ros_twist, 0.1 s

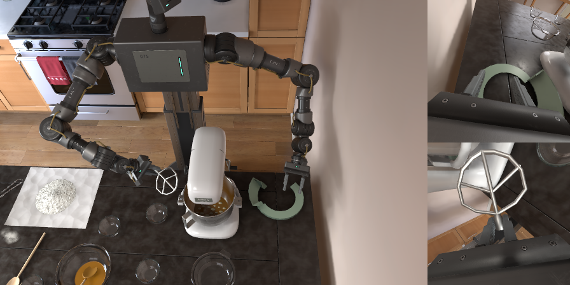R 376 -68 170, -34 57 -75, 47 -59 -66, 18. L 427 554 99, 79 -21 -57, -22 -97 5, 58. Base. Camera 1289 331 1547, -61 -8 -78, -5 100 -6

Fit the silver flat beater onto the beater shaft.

right_twist: {linear: {x: 0.039, y: 0.035, z: 0.115}, angular: {x: 0.21, y: 0.82, z: -0.65}}
right_gripper: {position: 0.000}
left_twist: {linear: {x: -0.074, y: 0.113, z: -0.081}, angular: {x: 0.06, y: -0.25, z: 0.22}}
left_gripper: {position: 0.058}
cmd_vel: {linear: {x: 0.000, y: 0.000}, angular: {z: 0.00}}
